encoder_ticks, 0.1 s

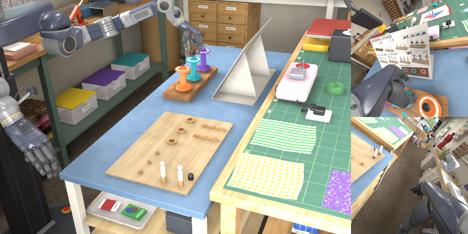R joints 43 49 -34 118 35 -115 18, 457 -257 173, 0 0 -100, 100 0 0, 96, tips 15 -12 123, 21 106 124, 4 106 125, -13 107 122, -28 104 102. L joints 91 86 -66 70 74 -76 23, 433 636 200, 8 -17 -98, -72 -69 6, 17, tips 15 -24 125, 15 -70 126, 6 -43 74, -10 -40 66, -21 -39 59. Torso joints 527. Base. Camera 1282 -827 808, -48 73 -48, 85 53 -5
2539,2604,1656,3391,2444,738,2253,96,15,-12,123,21,106,124,4,106,125,-13,107,122,-28,104,102,3080,3027,1296,2846,2894,1182,2314,17,15,-24,125,15,-70,126,6,-43,74,-10,-40,66,-21,-39,59,527,0,0,2048

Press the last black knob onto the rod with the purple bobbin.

2539,2604,1656,3391,2444,738,2253,96,15,-12,123,21,106,124,4,106,125,-13,107,122,-28,104,102,3057,3026,1279,2926,2872,1180,2416,17,16,-23,125,15,-69,126,6,-43,74,-10,-40,66,-21,-39,59,527,0,0,2048
